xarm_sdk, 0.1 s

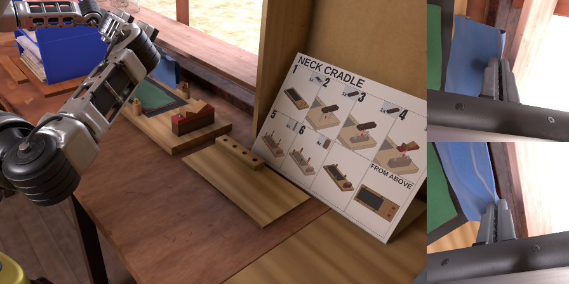R 678 13 1083, 80 -14 -59, 55 -22 80, 2. L 742 156 1083, 80 -14 -59, 55 -22 80, 2. Base. Camera -232 -684 1517, 73 41 -56, 49 -87 1
right.set_servo_cartesian([678.0, 12.9, 1083.2, 126.2, -5.8, 75.9])
right.set_gripper_position(18)
left.set_servo_cartesian([742.3, 155.7, 1083.1, 126.2, -5.7, 75.7])
left.set_gripper_position(18)
base.move(0.0, 0.0, 0.0)

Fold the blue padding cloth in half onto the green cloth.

right.set_servo_cartesian([685.2, 10.2, 1079.9, 124.8, -5.8, 76.0])
right.set_gripper_position(30)
left.set_servo_cartesian([750.4, 153.5, 1078.8, 124.8, -5.7, 75.9])
left.set_gripper_position(36)
